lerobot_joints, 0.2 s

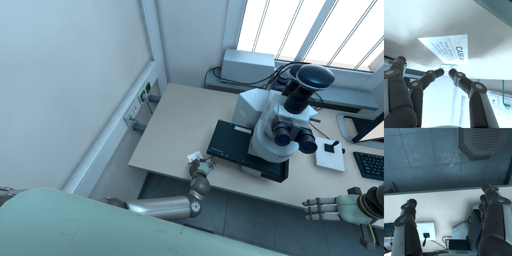R joints 54 86 -76 126 -73 -15 38, 325 -409 241, 0 0 -100, 0 100 0, 126, tips 0 -75 145, 23 74 147, 0 74 147, -23 74 147. L joints 11 11 -72 75 59 -46 -47, 503 76 46, 74 19 -64, -32 94 -10, 8, tips 0 10 145, 23 -86 141, 0 -15 146, -23 -86 141. Torso joints 889. Camera 124 15 867, 57 14 -81, 24 -97 0
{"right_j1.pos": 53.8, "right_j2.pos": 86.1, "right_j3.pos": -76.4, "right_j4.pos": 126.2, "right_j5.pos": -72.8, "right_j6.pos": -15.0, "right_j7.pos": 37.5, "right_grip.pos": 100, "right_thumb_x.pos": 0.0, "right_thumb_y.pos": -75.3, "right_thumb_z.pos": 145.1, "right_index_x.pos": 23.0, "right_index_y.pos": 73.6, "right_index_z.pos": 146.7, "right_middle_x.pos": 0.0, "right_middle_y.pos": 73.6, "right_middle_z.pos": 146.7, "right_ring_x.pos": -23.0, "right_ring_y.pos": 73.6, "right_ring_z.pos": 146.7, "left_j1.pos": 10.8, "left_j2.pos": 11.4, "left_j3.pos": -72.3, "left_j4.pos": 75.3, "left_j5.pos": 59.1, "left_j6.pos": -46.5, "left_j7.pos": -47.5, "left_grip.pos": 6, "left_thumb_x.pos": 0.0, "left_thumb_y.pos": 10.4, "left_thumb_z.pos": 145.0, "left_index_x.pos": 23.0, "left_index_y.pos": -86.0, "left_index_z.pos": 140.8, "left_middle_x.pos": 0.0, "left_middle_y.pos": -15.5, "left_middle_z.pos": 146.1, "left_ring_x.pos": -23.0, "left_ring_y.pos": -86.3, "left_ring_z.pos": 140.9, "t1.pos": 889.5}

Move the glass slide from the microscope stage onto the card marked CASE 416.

{"right_j1.pos": 53.8, "right_j2.pos": 86.1, "right_j3.pos": -76.4, "right_j4.pos": 126.3, "right_j5.pos": -72.8, "right_j6.pos": -15.0, "right_j7.pos": 37.6, "right_grip.pos": 100, "right_thumb_x.pos": 0.0, "right_thumb_y.pos": -75.3, "right_thumb_z.pos": 145.1, "right_index_x.pos": 23.0, "right_index_y.pos": 73.6, "right_index_z.pos": 146.8, "right_middle_x.pos": 0.0, "right_middle_y.pos": 73.6, "right_middle_z.pos": 146.8, "right_ring_x.pos": -23.0, "right_ring_y.pos": 73.6, "right_ring_z.pos": 146.8, "left_j1.pos": 10.3, "left_j2.pos": 10.1, "left_j3.pos": -71.5, "left_j4.pos": 70.7, "left_j5.pos": 56.1, "left_j6.pos": -43.7, "left_j7.pos": -44.0, "left_grip.pos": 0, "left_thumb_x.pos": 0.0, "left_thumb_y.pos": 7.3, "left_thumb_z.pos": 143.5, "left_index_x.pos": 23.0, "left_index_y.pos": -89.3, "left_index_z.pos": 138.5, "left_middle_x.pos": 0.0, "left_middle_y.pos": -11.4, "left_middle_z.pos": 144.6, "left_ring_x.pos": -23.0, "left_ring_y.pos": -89.5, "left_ring_z.pos": 138.7, "t1.pos": 889.5}
